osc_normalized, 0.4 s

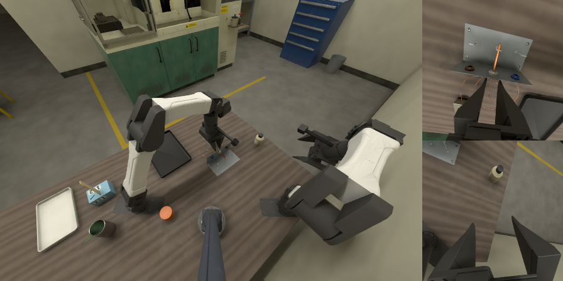R 245 -340 161, 48 15 -86, 84 -38 40, 75. L 307 -22 64, -3 -2 -100, -63 78 0, 24. Camera -86 1 638, 61 1 -80, 2 -100 0

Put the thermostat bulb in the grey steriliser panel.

[0.000, 0.000, 0.000, 0.000, 0.000, 0.000, -1.00, 0.157, 0.049, 0.334, -0.180, -0.145, 0.024, 0.20]
